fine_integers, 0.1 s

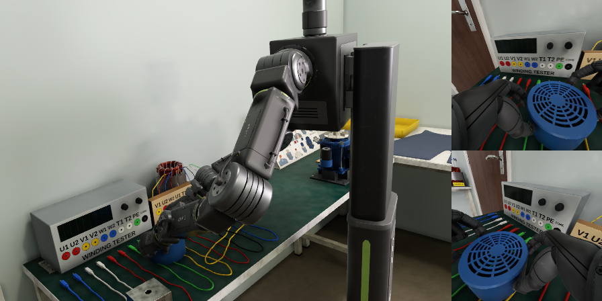R 462 200 53, -10 57 -82, 98 17 0, 56, tips 8 5 104, 18 76 105, 6 70 105, -8 34 54, -18 33 49. L 434 305 53, 20 -53 -82, -93 -36 0, 37, tips 4 -17 103, 19 -73 105, 5 -60 103, -8 -34 52, -18 -33 47. Base. Camera -230 1015 627, 48 -83 -29, -88 -48 -8
46244,19985,5263,-16871,-20103,-5346,5578,839,488,10428,1846,7621,10467,557,7031,10503,-793,3387,5374,-1773,3295,4863,43423,30534,5347,22419,-15308,6965,3695,436,-1692,10324,1854,-7284,10504,525,-6009,10330,-849,-3384,5162,-1760,-3318,4688,0,0,0

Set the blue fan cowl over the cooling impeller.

46152,20333,6377,-16783,-20128,-5379,4078,1339,1088,10528,2012,6988,10501,560,6941,10500,-793,3387,5174,-1773,3295,4663,43450,30174,6455,22360,-15317,7033,2464,1236,-1692,10424,1954,-6484,10504,525,-6509,10430,-849,-3384,4962,-1757,-3311,4594,-4,-3,-1
